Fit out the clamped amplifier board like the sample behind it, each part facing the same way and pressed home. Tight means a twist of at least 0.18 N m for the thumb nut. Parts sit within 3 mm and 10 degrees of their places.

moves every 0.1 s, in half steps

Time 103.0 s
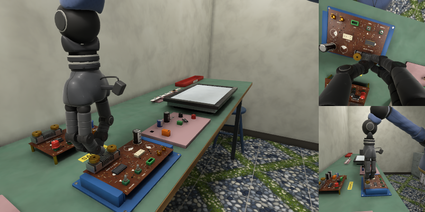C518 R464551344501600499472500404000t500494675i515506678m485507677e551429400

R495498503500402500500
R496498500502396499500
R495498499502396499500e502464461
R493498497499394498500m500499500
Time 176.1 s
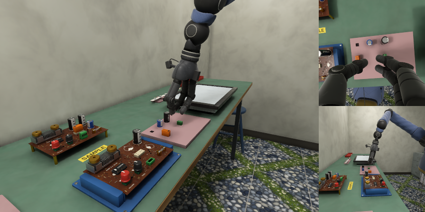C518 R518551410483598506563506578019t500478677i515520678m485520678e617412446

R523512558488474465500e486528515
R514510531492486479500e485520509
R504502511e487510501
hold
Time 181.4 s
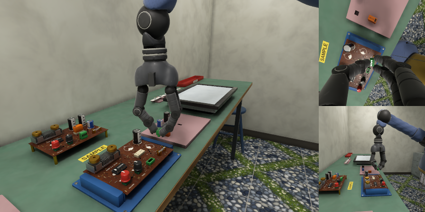C518 R500549361504600498596496471007t500485676i515514677m485514678e576429432

R459514394500570500500e427524444
R474528429500546500500e449520461
R490538468500520500500e471524487
R501530497e490526506
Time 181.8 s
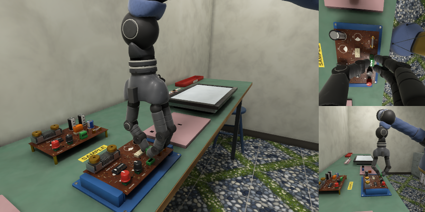C518 R495556348505600497584495446007t500485676i515514677m485514678e565433423

R501512502e500512507
hold
hold
R501498497
hold
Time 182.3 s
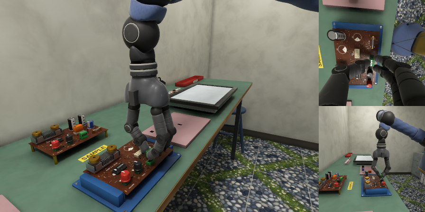C518 R495556349504600497584495447007t500485676i515514677m485514678e564434423

hold
R502498499
hold
R501498497
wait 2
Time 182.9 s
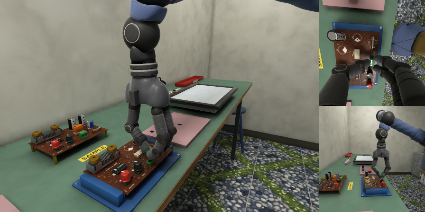C518 R495556349504600497584495447007t500485676i515514677m485514678e565434423

R500502496500498500500m500491496
R500506496498496501500
R501508497
R501510497
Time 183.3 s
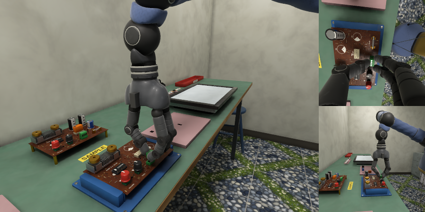C518 R495558349504600496585495448006t500485676i515514677m485514678e565435424

R501510497
R501510497
R501506497
hold
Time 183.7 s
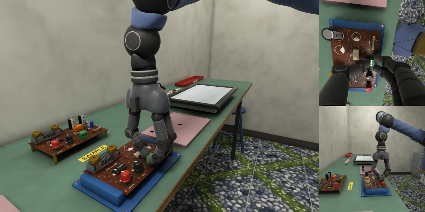C518 R495560349504600496585495448006t500485676i515514677m485513678e564437424

hold
R501508497t500513494i500490496m500489495
R501518497t500522489i500482492m500481491
R501524497t500529484i500477489m500476488
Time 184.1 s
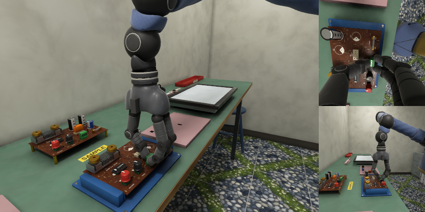C518 R495561349503600496585495448005t500486675i515514677m485513677e563437424

R501528497m500477489
R502528496t500529484i500477490
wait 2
R502518496
R502510496
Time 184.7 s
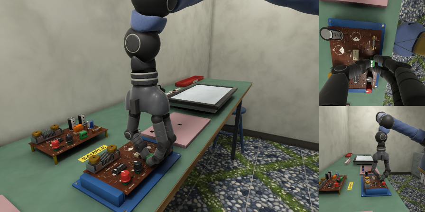C518 R495561349504600496585495448004t500486674i515514676m485513676e563438424

R502500496
R502492496
R502492496
hold
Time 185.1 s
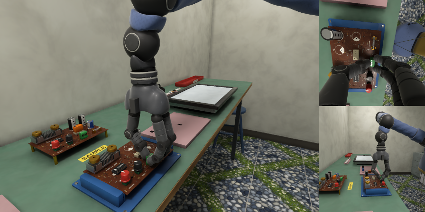C518 R495561349504600496585495448004t500486675i515514677m485513677e563438424

hold
R502496496
R502498496t500523489i500482493m500482493
Rt500508497i500494498m500494498
Rt500499500i500501500m500501500
R501500497t500498500i500502500m500502500
Ri500503500m500503500
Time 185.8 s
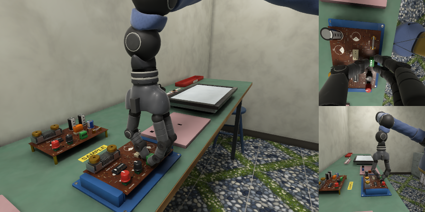C518 R495560349504600496585495448009t500483676i515515677m485514677e564438425

hold
Rt500500499
hold
R501494497t500497500i500503500m500504500
R501470497t500492500i500506500m500507500e509478495
R502446503503498505500t500491501i500507500m500507500
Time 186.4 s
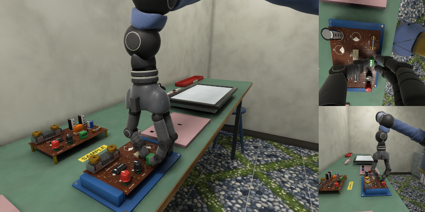C518 R495559349504600496585495448017t500480675i515519677m485519677e564436424

R507434531508490528500t500495501
R513440564511484554500i500503501m500503501
R519458594518478564500
R518478608525474564500e625474579
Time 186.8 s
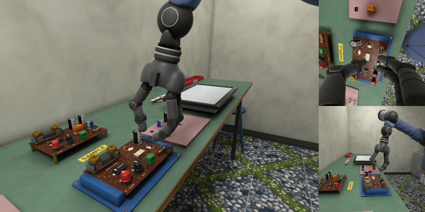C518 R497547361473596503587526458027t500474676i515524678m485524678e583427436

R515492615528472544500e606484564
R512494621527472519500e592498557
R509504628523474491500e575510551
R508508633519474473500
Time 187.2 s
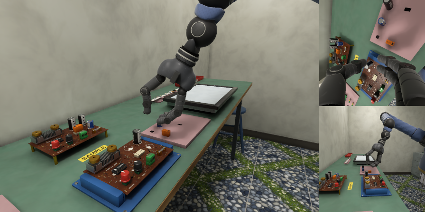C518 R499547386455589512587546482027t500474676i515525678m485524678e602425448

R505514625507472454500e524540537
R502518613492474437500e484548519
R501524588485480439500
R499526557488486456500
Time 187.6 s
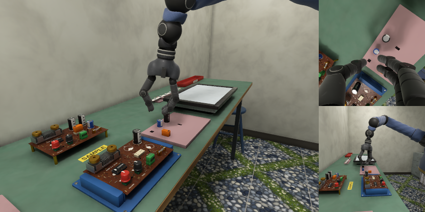C518 R500551411489599503599511500027t500475676i515525678m485524678e602432452

R499520526493494476500
R501508506498498489500
hold
R501498497
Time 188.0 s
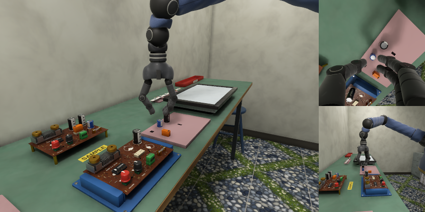C518 R501554414500600500600500503027t500475676i515525678m485524678e598433450

hold
hold
hold
R500498496
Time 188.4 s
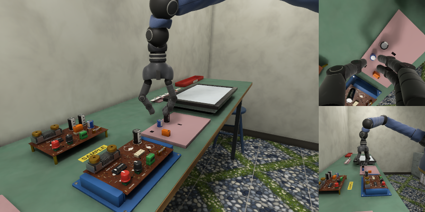C518 R501554414500600500600500503027t500475676i515525678m485524678e598433450

hold
hold
R499500498
R500516500500496500500
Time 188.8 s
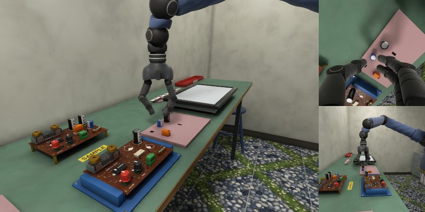C518 R500555414500600500600500503027t500475676i515525678m485524678e597433450

R502532499500492500500
R502542499
R499540498
R499530498
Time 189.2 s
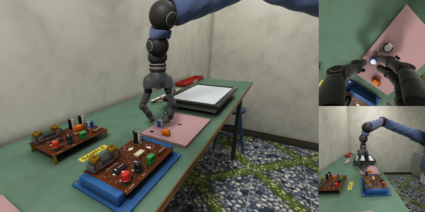C518 R501563415500600500600500507027t500475676i515525678m485524678e596438451

R500520496
hold
R501502497
hold
Rt500504501i500494500m500494500
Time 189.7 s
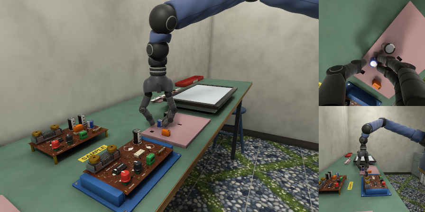C518 R501566414500600500600500506027t500475676i515524678m485524678e595440452

hold
Rt500505500i500494500m500494500
Rt500506500i500494500m500494500
Rt500506500i500494500m500494500
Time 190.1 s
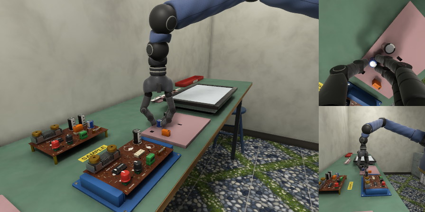C518 R501566414500600500600500506014t500481677i515517679m485517678e595440452

Rt500506500i500494500m500494500
Rt500500499i500499499m500498499
Rt500508496i500493497m500494497
Rt500515493i500488495m500489495
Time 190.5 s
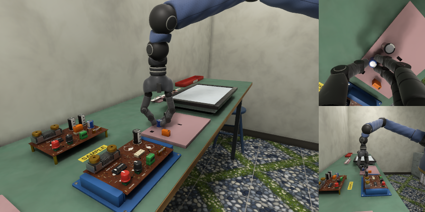C518 R501566414500600500600500506010t500482677i515516678m485514678e595440452

Rt500521491i500484494m500486494
R501492497t500517493i500486494m500488495
R501486497t500513495i500488496m500491497
R501476497i500488495
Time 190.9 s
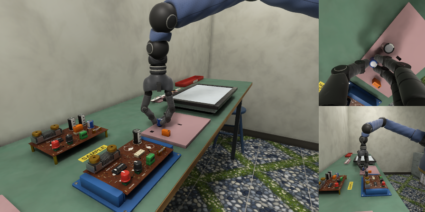C518 R501564414500600500600500506008t500484676i515516678m485514678e595439452

R501468497
R499460498e504478491
R499456498
R500462496
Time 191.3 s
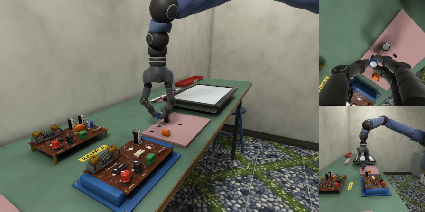C518 R501556414500600500600500507008t500484676i515516678m485514678e597434450

R501480497
hold
hold
hold
hold
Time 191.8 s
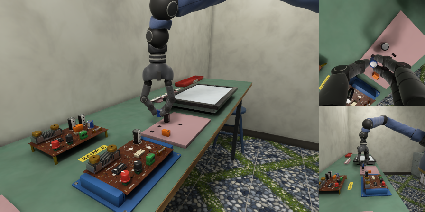C518 R501555415500600500600500507008t500484676i515516678m485514678e598433450

hold
R502496496
hold
hold
hold
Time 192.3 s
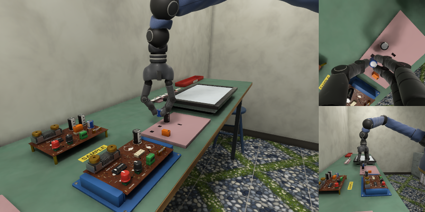C518 R501555414500600500600500507008t500484676i515516678m485514678e598433450

R496484477500522500500
R492472456499544498500
R490470433499564498500i500487495m500490496
R489476423497578499500t500516493i500485494m500488495e469510488
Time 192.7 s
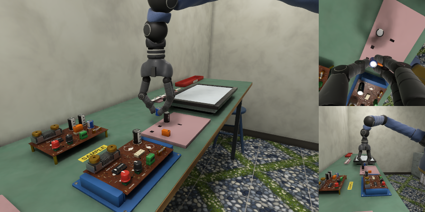C518 R499550405501600499596499472008t500484676i515516678m485513678e595434449

R487480419497584499500t500518492i500483493m500487494
R487480419499584498500
R488484418499586498500
R487486417497588499500e462520483
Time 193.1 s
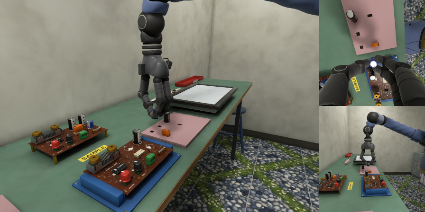C518 R497547389501600497562498421008t500484676i515515678m485513677e587436445

R487490417497586499500
R487492417498586497500
R489506427498576497500e459518478
R492534444499558498500e468498475
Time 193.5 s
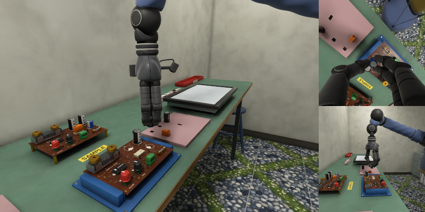C518 R494547373501600496510496401008t500484676i515515678m485513677e579440440

R496552465499536498500e480484475
R500550484497518499500e488490484
R500536496e496504498
R500516500e501508506
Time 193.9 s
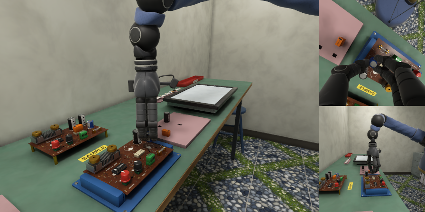C518 R494557370502600495498495400008t500484676i515515678m485513677e575437436

Rt500516493i500484494m500489496e500508504
Rt500512495i500488495m500492497
hold
R501498497503498501500t500518492i500483493m500488495
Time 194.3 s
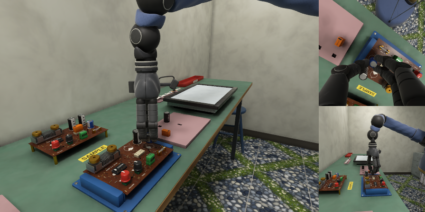C518 R494557370501600495498495400008t500484676i515516678m485513677e575438436

R502502499t500523489i500479491m500484493
R501504497503500501500
R501508497t500523489
R501508497i500479490
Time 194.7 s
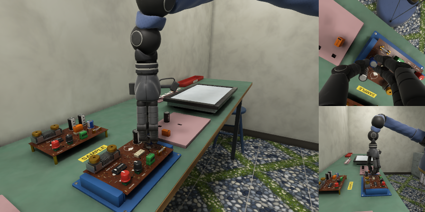C518 R494559370501600496498496400007t500484676i515515678m485513677e575438436

R499510498
R499514498
R501520497
R501524497t500526487i500476489m500481492
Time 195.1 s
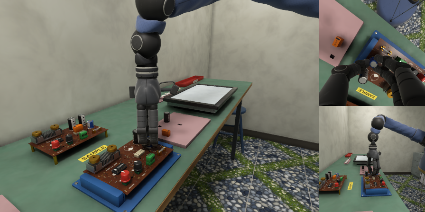C518 R494561370501600496498496400007t500485676i515515678m485513677e574440436

R501530497t500529485i500474488m500479491
R501528497t500532482i500473488m500476488
R502528496
Ri500473488
hold
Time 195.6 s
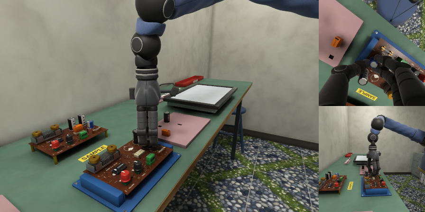C518 R494562370501600496498496400006t500485675i515515677m485512676e573441437

hold
R502512496
R502500496t500524488i500479492m500482492
R502498496t500509497i500493498m500494498
Rt500499500i500501500m500501500
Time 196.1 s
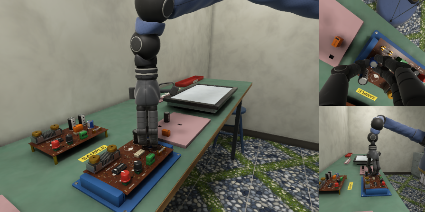C518 R494561370501600496498496400007t500484676i515516678m485513677e574441437

Rt500498500i500502500m500502500
Rt500497499i500503499m500503499
Rt500497500i500504500m500504500
Rt500493500i500506500m500510501
Rt500494501i500506501m500511502
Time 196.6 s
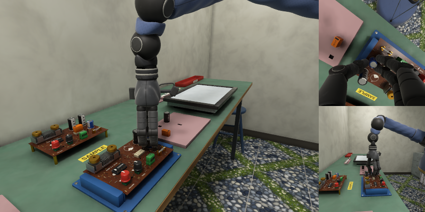C518 R494562370501600496498496400017t500479676i515521678m485517677e574441437

Rt500496501i500503500m500509501
Ri500501500m500503500
R499494498
R499474498m500498500
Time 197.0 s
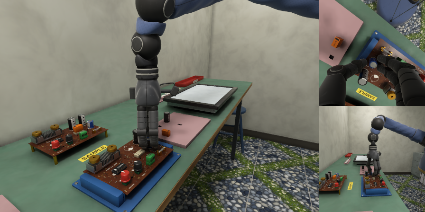C518 R494561370501600496498496400026t500475676i515524678m485525678e574440437

R501450497500498500500t500502500i500497500m500497500e512470493
R504434502500484500500t500504499m500498500e520454490
R507432508500466500500t500513495i500490497m500491497
R510456517501440502500t500503499i500498499m500498499
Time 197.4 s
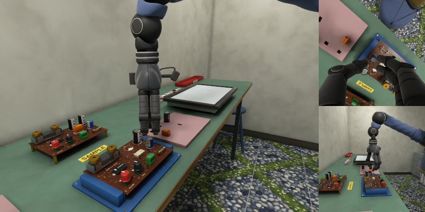C518 R495550371501600496510496401018t500480675i515520677m485521677e578432435

R515484526501418502500t500509497i500493498m500492498
R516500530501408502500t500494503i500504502m500503502e523474500
R516502530501406502500e522472498
R518504529501404502500t500493503e521474499
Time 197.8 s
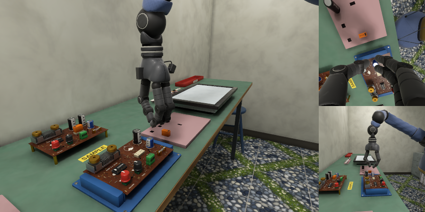C518 R498548377501600497566497425016t500481676i515519677m485519677e584425435

R518506526501404502500e522478501
R516508527501404502500e521480499
R518508529503406501500t500499500e518480499
R518508529503406501500e518480499
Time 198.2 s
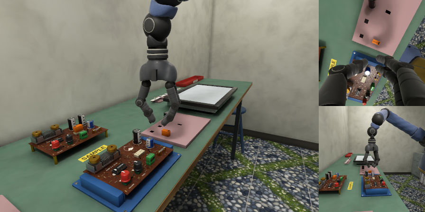C518 R501550384500600498599499485020t500478677i515521678m485521678e588420435

R518510529502406499500e518480499
R516512530500406500500e517482497
R515512528500406500500
R515512526503412501500
